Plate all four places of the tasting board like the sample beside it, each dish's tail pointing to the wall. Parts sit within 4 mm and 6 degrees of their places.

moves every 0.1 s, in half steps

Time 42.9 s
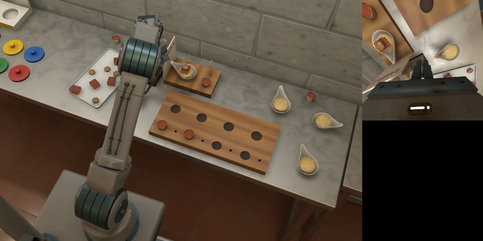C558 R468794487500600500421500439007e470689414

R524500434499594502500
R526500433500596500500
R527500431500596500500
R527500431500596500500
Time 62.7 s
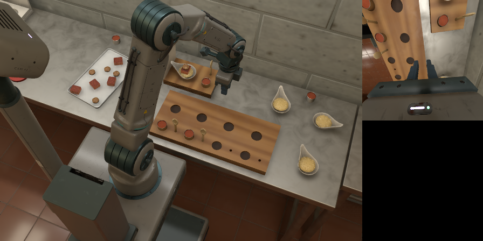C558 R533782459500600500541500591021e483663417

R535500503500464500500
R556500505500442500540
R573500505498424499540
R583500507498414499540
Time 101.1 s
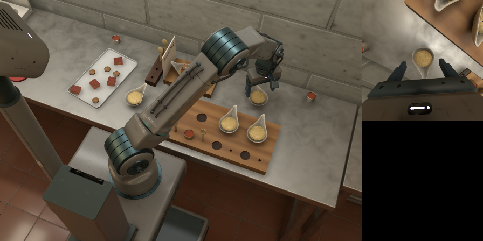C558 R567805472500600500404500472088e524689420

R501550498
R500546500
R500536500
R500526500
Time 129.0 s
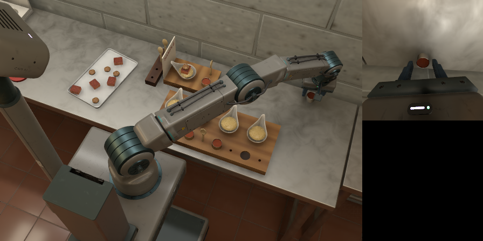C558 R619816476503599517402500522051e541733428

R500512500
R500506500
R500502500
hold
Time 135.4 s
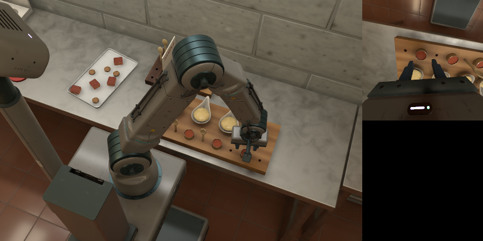C558 R548798413503599517401500513047e503664391

R439444556500502500500
R418466573500504500500
R408486580500504500500
R404496581
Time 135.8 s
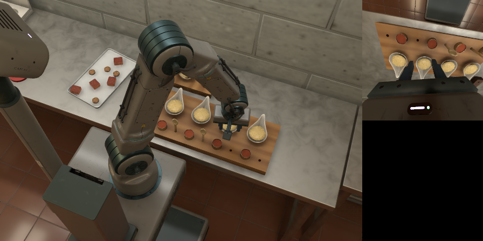C558 R532790427503599516401501515047e487658395

R400500579499504502500
R397500578499504502504
R396500573499504502500
R396500569499504502500
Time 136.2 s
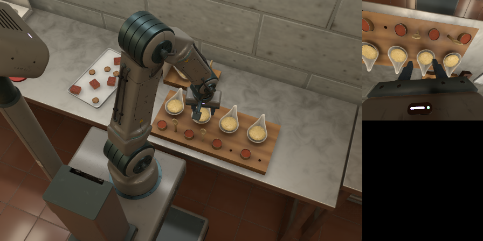C558 R511790443503599515402501518051e477656400

R395500566497504503500
R391502565495504502500
R391502560493504502500
R388500557492504503500
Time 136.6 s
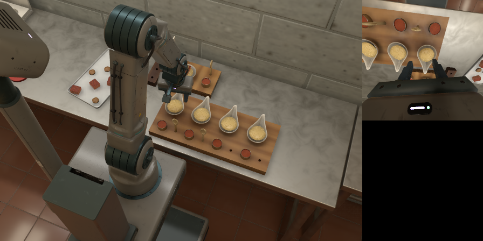C558 R488790456503599511402501520051e469657407

R386500554492504503500
R386506550492504503500e456512541
R385514547492504503500e453516548
R384520545494502504500
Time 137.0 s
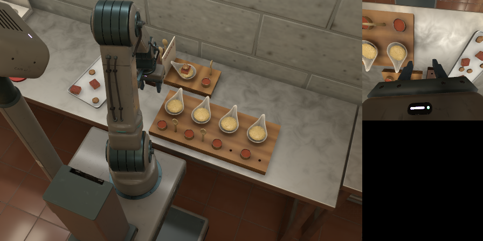C558 R464791467502600504403501523051e459659415

R383526542494502504500
R381530539495504502500
R378532538497504503500
R377532534499504502500
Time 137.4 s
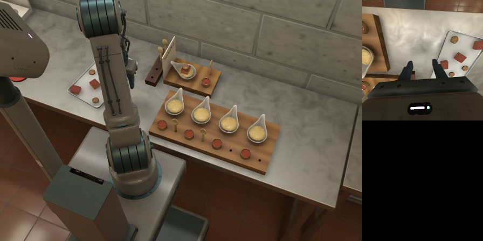C558 R438798476501600500403501526051e448665427

R378532532499504502500
R377532529
R376530527500502500500
R380528522502504501500
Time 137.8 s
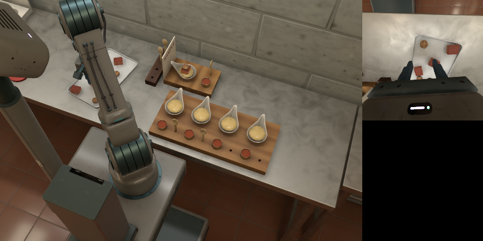C558 R412804482501600499404501528051e432674435

R392528518
R411524514501502503500
R438518510
R462512504
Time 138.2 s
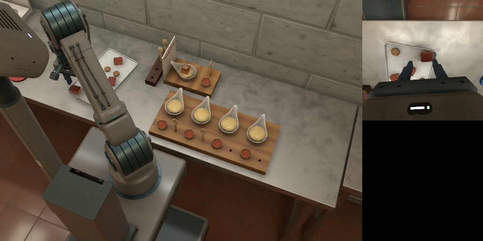C558 R392810485500600500404500530051e421682438

R482506502
hold
R500500500
hold
hold
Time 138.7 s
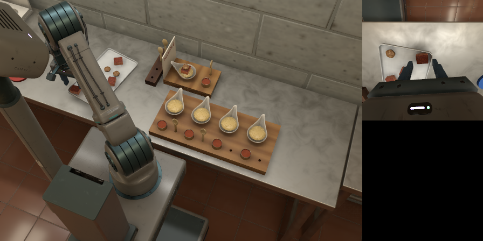C558 R390811485500600500404500530051e420683438

R501506498
R501512496
R500520496
R499524497
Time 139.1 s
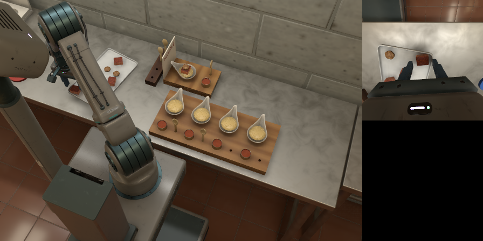C558 R390813485500600500404500530051e419684439

R501524498
R500518500
R500510500
R500504500
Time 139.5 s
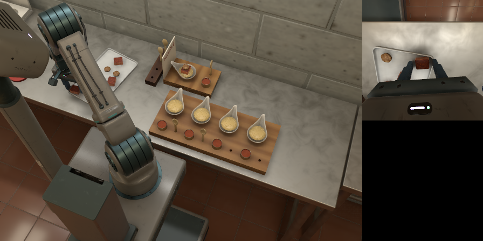C558 R390817484500600500404500530051e418686441

hold
R500502500500500500481
hold
hold
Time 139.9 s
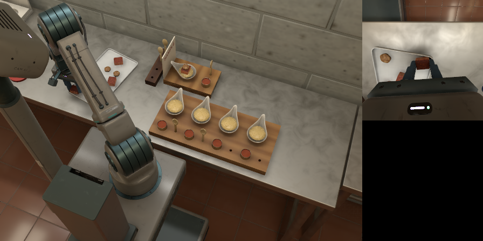C558 R390817485500600500404500530035e418686441

hold
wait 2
R503494499
R505482498
R509454495
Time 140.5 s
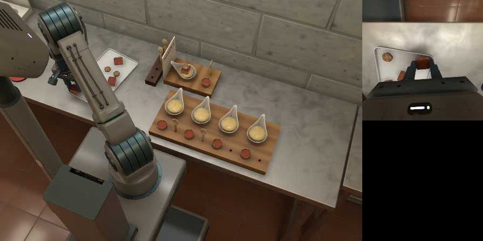C558 R390815484500600500404500530034e418685440

R517428489500502500500
R544414476
R574416460500502500500
R597436450500502500500
